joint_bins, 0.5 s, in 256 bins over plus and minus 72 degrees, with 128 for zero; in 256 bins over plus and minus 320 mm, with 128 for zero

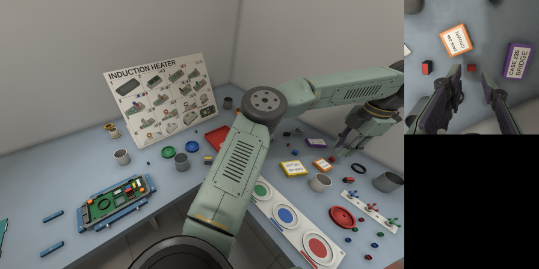R joints 40 108 91 63 73 97 4, 410 -601 74, 0 0 -100, 95 -32 0, 30. Torso joints 583. Base. Camera 234 -26 468, 69 -24 -68, -32 -95 0

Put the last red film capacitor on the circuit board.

130 123 131 129 131 123 124 64 128 128 128 128
